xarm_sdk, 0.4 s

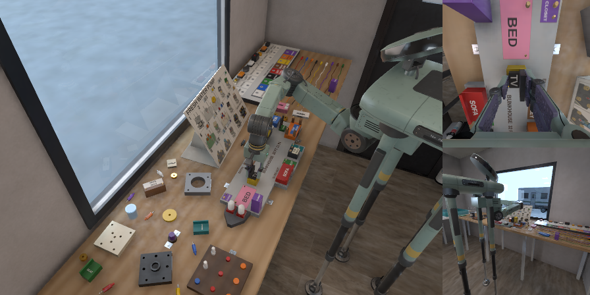R 453 357 874, 0 0 -100, 94 33 0, 28. Base. Camera -72 1039 1814, 53 -50 -69, -69 -72 0
arm.set_servo_cartesian([452.8, 356.8, 873.8, 179.9, 0.0, 109.2])
arm.set_gripper_position(196)
base.move(0.0, 0.0, 0.0)

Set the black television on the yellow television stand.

arm.set_servo_cartesian([452.8, 356.8, 873.7, 179.9, 0.0, 109.1])
arm.set_gripper_position(268)
base.move(0.1, -0.2, 0.0)
